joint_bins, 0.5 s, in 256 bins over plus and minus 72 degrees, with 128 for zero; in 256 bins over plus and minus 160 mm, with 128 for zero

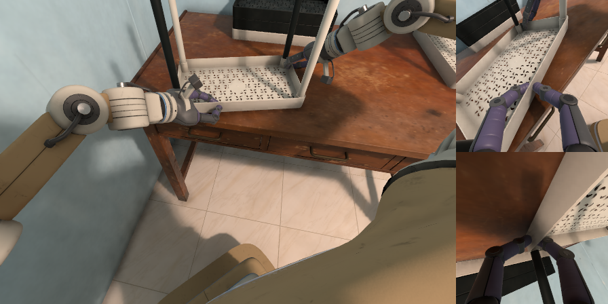R joints -28 95 29 102 -40 -6 34, 499 -528 25, 69 5 -72, 24 93 29, 0, tips 0 -7 143, 0 6 144. L joints 76 -15 -66 52 -43 -8 124, 476 -243 28, 17 -84 -51, -96 -2 -29, 1, tips 0 9 145, 0 -9 146. Torso joints 273. Camera 116 -43 402, 48 -32 -82, -55 -83 0

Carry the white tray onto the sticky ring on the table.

135 131 131 127 118 132 131 0 128 128 128 128 128 128 134 128 133 131 122 125 133 0 128 115 119 128 145 116 128
